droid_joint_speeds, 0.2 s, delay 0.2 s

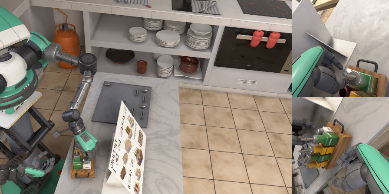R joints -51 67 23 125 121 -37 52, 323 -194 139, -2 100 -7, 68 -4 -74, 30, tips 15 24 125, 21 70 125, 4 69 125, -12 70 122, -28 72 109. L joints 87 10 -99 91 49 -66 72, 482 -121 132, 0 1 -100, -94 34 0, 9, tips 15 -30 124, 16 -65 125, 6 -43 74, -10 -41 65, -21 -39 59. Torso joints 350. Base. Camera 917 -818 1232, -19 73 -66, 94 32 9

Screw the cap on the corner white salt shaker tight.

[0.00, 0.00, 0.00, 0.00, 0.00, 0.00, 0.00, 0.68, 0.000, 0.000, 0.000, 0.000, 0.000, 0.000, 0.000, 0.000, 0.000, 0.000, 0.000, 0.000, 0.000, 0.000, 0.000, -0.07, -0.02, -0.04, -0.04, -0.08, 0.04, 0.03, 0.93, -0.002, 0.014, 0.003, -0.001, -0.010, 0.007, -0.001, -0.005, -0.002, -0.001, 0.005, 0.003, 0.001, -0.001, 0.002, 0.000, 0.000, 0.000, 0.00]
